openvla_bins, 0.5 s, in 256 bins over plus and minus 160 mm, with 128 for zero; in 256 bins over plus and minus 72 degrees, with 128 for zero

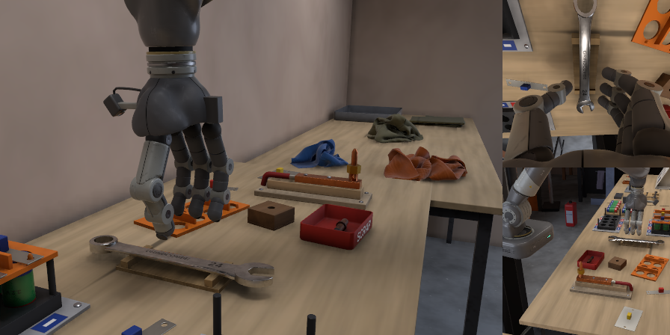R -92 57 605, 2 97 26, 42 -24 87, 50, tips 0 -38 176, 30 35 178, 0 36 178, -30 36 179. Camera 286, 1 -97 -23

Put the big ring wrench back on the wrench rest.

152 67 104 126 127 132 101 128 128 128 128 128 128 128 128 128 128 128 128
